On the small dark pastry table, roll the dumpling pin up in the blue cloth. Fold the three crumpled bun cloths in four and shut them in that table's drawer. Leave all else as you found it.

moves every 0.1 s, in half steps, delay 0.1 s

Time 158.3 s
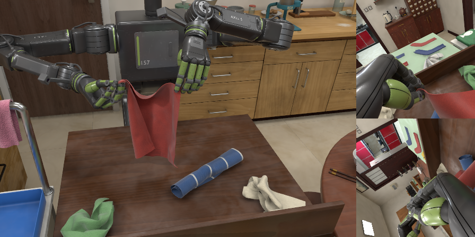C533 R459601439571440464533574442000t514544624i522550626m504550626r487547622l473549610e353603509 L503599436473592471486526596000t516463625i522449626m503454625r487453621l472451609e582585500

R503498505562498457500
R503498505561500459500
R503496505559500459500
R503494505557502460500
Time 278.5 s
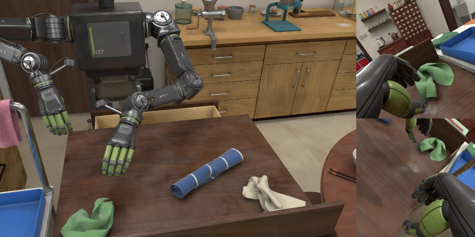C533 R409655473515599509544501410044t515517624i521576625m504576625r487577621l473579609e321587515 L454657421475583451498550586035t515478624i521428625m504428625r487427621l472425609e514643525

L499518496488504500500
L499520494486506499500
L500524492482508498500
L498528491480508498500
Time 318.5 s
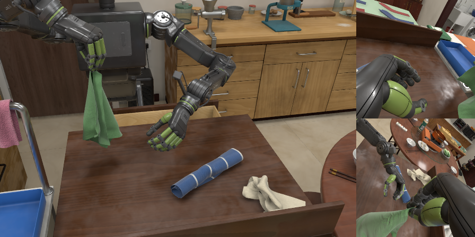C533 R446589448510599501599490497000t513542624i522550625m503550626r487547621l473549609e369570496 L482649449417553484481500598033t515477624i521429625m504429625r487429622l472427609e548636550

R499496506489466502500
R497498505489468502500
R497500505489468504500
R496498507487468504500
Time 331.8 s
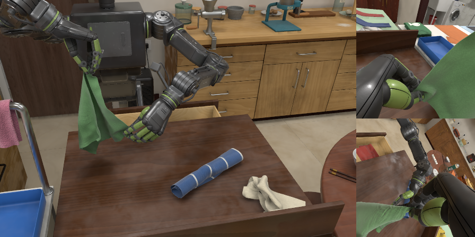C533 R442591445518597486584492553000t512542624i522550625m503550626r487547621l473549609e378574494 L467639442423564500502503600000t515463625i522451625m504452626r487453622l472451609e537629533

R489508492500502492500 L535474509498496487500
R489508492500502492500 L531474508496496487500
R489508492500502492500 L529474506497494485500
R491508492500500492500 L524472505497494485500
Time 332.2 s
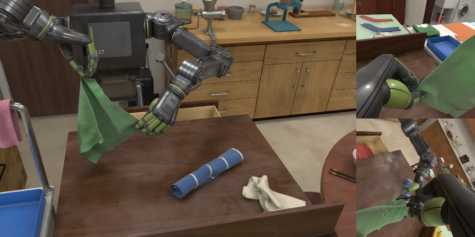C533 R440593443524596486584487552000t513542624i522550625m503550626r487547621l473549609e375577493 L475634443430572496499505600000t515463625i522451625m504452626r487453622l472451609e542623536

R491508492502502492500 L522472504499494485500
R493508493502502492500 L519472506499494484500
R493510493502502492500 L517470505499494484500
R493510493502502492500 L518470504499494484500
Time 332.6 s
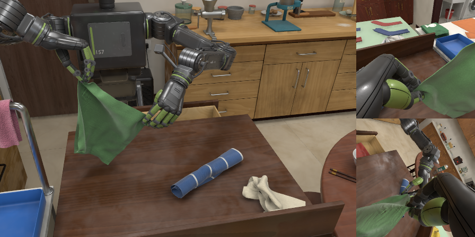C533 R439595441529595486584481551000t513542624i522550625m503550626r487547621l473549609e372579492 L481629444439579492495506600000t515463625i522451625m504452626r487453622l472451609e544618536

R493510493500502492500 L518470504499494484500
R493510493500502492500 L518470504499492484500
R493512493502502492500 L515468505499492485500
R493512493502502492500 L515468505499494484500
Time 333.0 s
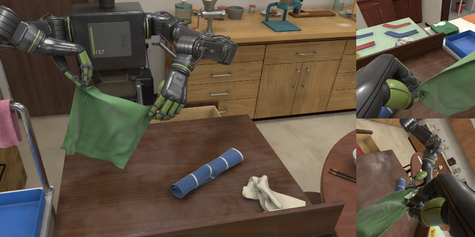C533 R438598439534593487584476549000t513542624i522550625m503550626r487547621l473549609e370583491 L485623444450586488490508599000t515463625i522451625m504452626r487453622l472451609e545612536

R493510493502502492500 L514468503499494484500
R493512493502502492500 L512466502499494484500
R495512493500502492500 L510466502499492484500
R495512493500502492500 L508466502499492485500
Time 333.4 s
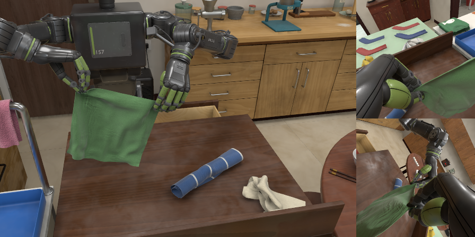C533 R437601436540591487583471548000t513542624i522550625m503550626r487547621l473549609e368586491 L489617444461591486486510599000t515463625i522451625m504452626r487453622l472451609e544607535

R495514493502502492500 L506466501499494485500
R496514491502502492500 L506464501499494484500
R497512493501502494500 L504466501499494484500e491466494
R497510493501502494500 L502470502498494487500
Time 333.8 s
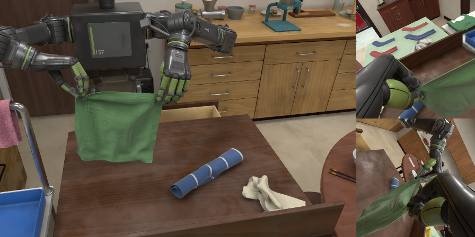C533 R437604434544589487582466546000t513542624i522550625m503550626r487547621l473549609e367589490 L491610444472595483482512598000t514463625i522451625m504452626r487453622l472451609e542601533

R496508497499500494500 L500476502498496489500
R498506500 L500482500500496492500
R500502500500500498500
L500496502
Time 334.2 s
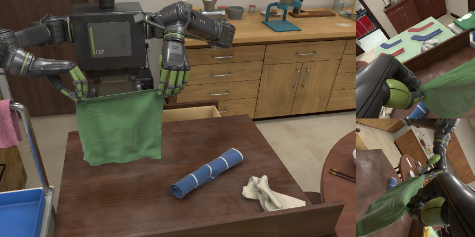C533 R436606433547587487581463546000t513542624i522550625m503550626r487547621l473549609e366592490 L491606444479596482480514597000t514462625i522451625m504452626r487453622l472451609e541596531

hold
hold
hold
hold
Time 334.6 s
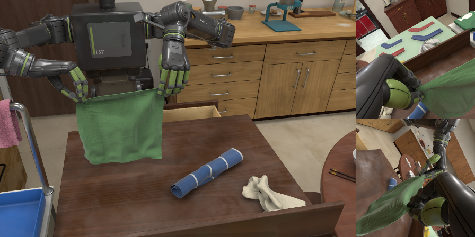C533 R437606433548587487581463546000t513542624i522550625m503550626r487547621l473549609e367592490 L491606444479596482480514597000t514462625i522451625m504452626r487453622l472451609e540595531

hold
R499498504
hold
hold
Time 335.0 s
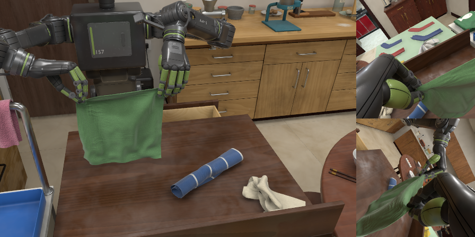C533 R437606433547587487581463546000t513542624i522550625m503550626r487547621l473549609e367592490 L491606444479596482480514597000t514462625i522451625m504452626r487453622l472451609e540595531

hold
hold
hold
hold
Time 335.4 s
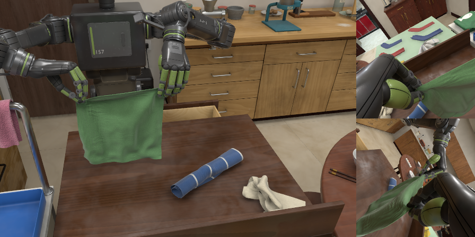C533 R437606433547587487581463546000t513542624i522550625m503550626r487547621l473549609e367592490 L491606444479596482480514597000t514462625i522451625m504452626r487453622l472451609e540595531

hold
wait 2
R499504504 L498504502
R499510504 L498512502
R497520504 L499520504502500498500
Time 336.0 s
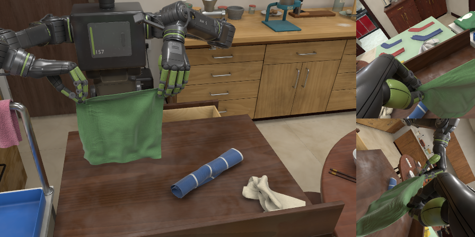C533 R437607433547587487581463546000t513542624i522550625m503550626r487547621l473549609e367592490 L491606444479596482480514597000t514462625i522451625m504452626r487453622l472451609e540595531

R497526505 L499524504504502499500
R496532507 L499528506504502499500
R496532507 L498532508504500499500
R496530509500502500500 L498530508504500499500
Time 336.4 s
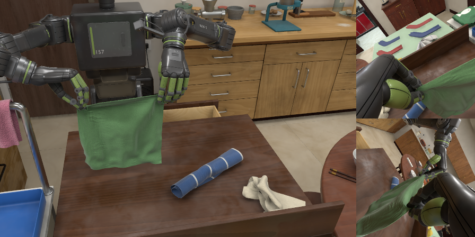C533 R436612433547587487581463546000t513542624i522550625m503550626r487547621l473549609e364596489 L491612444480597484481512597000t514462625i522451625m504452626r487453622l472451609e541598531

R496526511 L498526508504500499500
R496524511 L498522510
R498522512 L498520512502500498500
R497518516 L497518516
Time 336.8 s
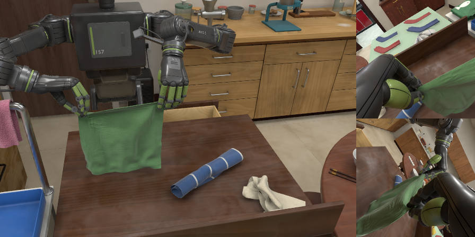C533 R436619435547587487581463545000t513542624i522550625m503550626r487547621l473549609e359600490 L491618446481597487481509598000t514462625i522450625m504452626r487453622l472451609e542601532

R496516520 L496516520
R493514523 L495514526
R493514527 L495512527
R494512531 L494512531
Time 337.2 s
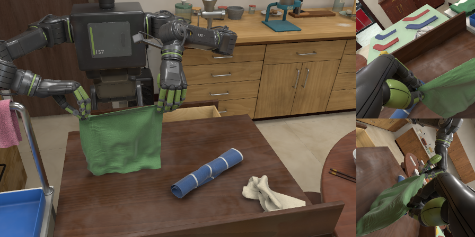C533 R435623438547587487581463545000t513542624i522550625m503550626r487547621l473549609e354603491 L490622449481597488481509598000t514462625i522450625m504452626r487453622l472451609e543603534

R493510533 L493512533
R493510535 L493510535
R493510535 L493510535
R493510537e471504513 L493510537e515500515
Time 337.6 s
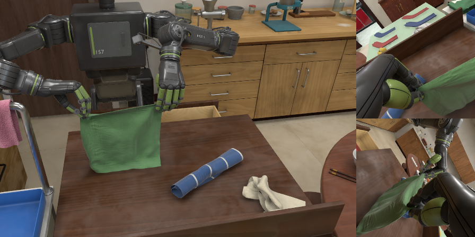C533 R434626445547587487581463545000t513542624i522550625m503550626r487547621l473549609e347606494 L489625456482597487481509598000t514462625i522450625m504452626r487453622l472451609e546604537

R493512537e468502516 L492510539
R493510537 L492508539
R491512537 L493510537
R491512537 L493510535
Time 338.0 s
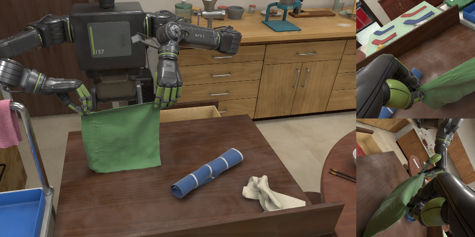C533 R432628452547587487581463545000t513542624i522550625m503550626r487547621l473549609e340607497 L487628464482597487481509598000t514462625i522450625m504452626r487453622l472451609e549605541

R493512535 L493512533
R493512533 L493514533
R494512531 L494514531
R494512531 L494514531
